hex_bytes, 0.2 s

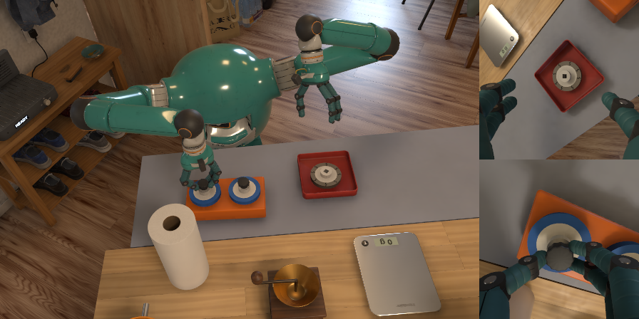R -187 974 783, -1 100 0, 90 0 43, 22, tips 0 -21 145, 12 19 146, -12 18 146. L 144 864 920, 8 88 -46, -67 39 63, 101, tips 0 60 145, 12 -58 147, -12 -59 147. Base. Camera 1980, -6 75 66, 100 9 0

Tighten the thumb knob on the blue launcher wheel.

8008008008028039B0F2080080080080081380A800800800800800800800800800315800800800800800800800800800800800800
